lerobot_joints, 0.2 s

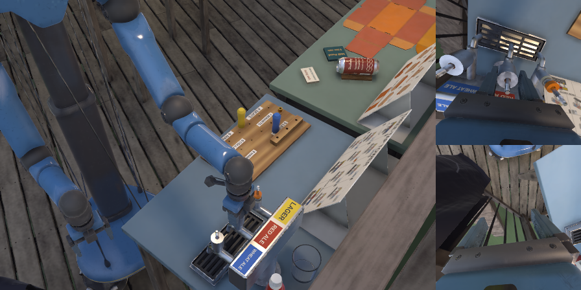R joints -7 9 104 0 -113 7, 478 -165 150, 0 0 -100, 0 100 0, 94. L joints 2 48 56 0 -103 21, 690 232 233, 0 0 -100, -39 92 0, 44. Torso joints 833. Base. Camera 1244 -154 1341, -56 33 -76, 54 84 -4
{"right_j1.pos": -7.3, "right_j2.pos": 9.1, "right_j3.pos": 103.8, "right_j4.pos": 0.0, "right_j5.pos": -112.9, "right_j6.pos": 7.3, "right_grip.pos": 100, "left_j1.pos": 1.5, "left_j2.pos": 47.7, "left_j3.pos": 55.6, "left_j4.pos": -0.1, "left_j5.pos": -103.4, "left_j6.pos": 21.3, "left_grip.pos": 47, "t1.pos": 833.5, "forward.pos": 0.0, "left.pos": 0.0, "turn_left.pos": 0.0}

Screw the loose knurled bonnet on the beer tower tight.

{"right_j1.pos": -7.3, "right_j2.pos": 9.1, "right_j3.pos": 103.8, "right_j4.pos": 0.0, "right_j5.pos": -112.9, "right_j6.pos": 7.3, "right_grip.pos": 100, "left_j1.pos": 1.5, "left_j2.pos": 47.6, "left_j3.pos": 55.6, "left_j4.pos": 0.0, "left_j5.pos": -103.3, "left_j6.pos": 50.8, "left_grip.pos": 47, "t1.pos": 833.4, "forward.pos": 0.0, "left.pos": 0.0, "turn_left.pos": 0.0}
